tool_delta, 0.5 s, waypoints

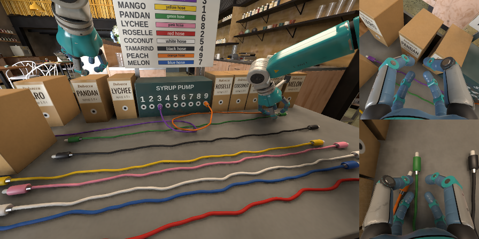R 407 223 502, 62 77 15, -36 45 -82, 33, tips 0 -23 123, 23 0 123, 0 23 123, -23 0 123. L -262 33 400, -42 66 62, 13 -64 76, 25, tips 0 19 123, 19 0 123, 0 -19 123, -20 0 124. Base. Head -20 27. Camera 252, 0 46 89, 100 0 0

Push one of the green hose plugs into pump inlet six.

R500491518500500501501t500500500i500500500m500501500r499500500 L500500500500500500499t500500500i500500500m500500500r500500500 B500500500
